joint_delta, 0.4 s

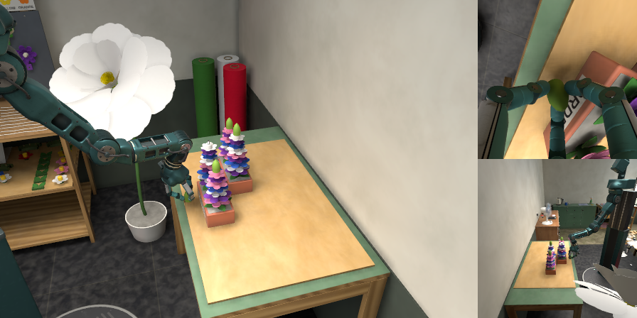R joints 13 27 55 11 -102 23, 521 -92 808, 28 -14 -95, 76 -58 31, 22, tips 0 -20 152, 17 10 152, -17 10 151. Torso joints 772. Base. Camera -191 -1028 1731, 61 57 -55, 68 -73 -1

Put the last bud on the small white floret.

R447445643530445625484t500512495i487492493m514492493 B500500500
